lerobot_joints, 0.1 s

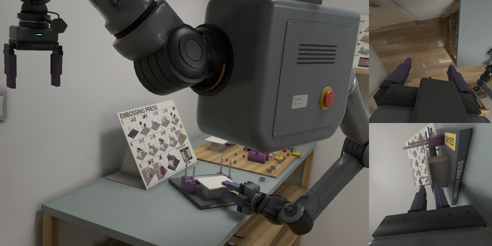R joints -15 47 -59 94 70 9 -46, 367 -329 922, 100 -1 1, 1 0 -100, 24. L joints -23 139 33 114 -69 39 146, 431 316 1300, 0 0 -100, 0 -100 0, 94. Torso joints 632. Base. Camera -513 735 1459, 70 -67 -23, -68 -73 8
{"right_j1.pos": -15.2, "right_j2.pos": 47.3, "right_j3.pos": -59.1, "right_j4.pos": 94.0, "right_j5.pos": 70.2, "right_j6.pos": 8.8, "right_j7.pos": -45.6, "right_grip.pos": 25, "left_j1.pos": -23.4, "left_j2.pos": 138.7, "left_j3.pos": 33.4, "left_j4.pos": 113.9, "left_j5.pos": -69.0, "left_j6.pos": 39.1, "left_j7.pos": 145.9, "left_grip.pos": 100, "t1.pos": 631.6, "forward.pos": 0.0, "left.pos": 0.0, "turn_left.pos": 0.0}

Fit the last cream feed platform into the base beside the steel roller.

{"right_j1.pos": -20.6, "right_j2.pos": 51.0, "right_j3.pos": -55.1, "right_j4.pos": 104.0, "right_j5.pos": 69.5, "right_j6.pos": 8.2, "right_j7.pos": -50.6, "right_grip.pos": 25, "left_j1.pos": -23.4, "left_j2.pos": 138.7, "left_j3.pos": 33.4, "left_j4.pos": 114.0, "left_j5.pos": -69.0, "left_j6.pos": 39.1, "left_j7.pos": 145.9, "left_grip.pos": 100, "t1.pos": 631.7, "forward.pos": 0.0, "left.pos": -0.1, "turn_left.pos": 0.0}
